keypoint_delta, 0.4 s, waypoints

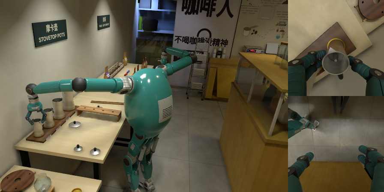R 226 627 2126, 1 100 -1, 11 0 99, 100, tips 0 -60 145, 12 58 146, -12 58 147. L -676 761 1271, 0 100 0, -78 0 -62, 46, tips 0 32 145, 12 -30 146, -12 -31 146. Base. Camera 1734, 2 39 92, 100 -5 0

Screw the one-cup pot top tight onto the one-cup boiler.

R499499500500501495501501504t500499500i500500500m500500500 L497505502504501553500500445t500476493i500518495m500519495 B500500500
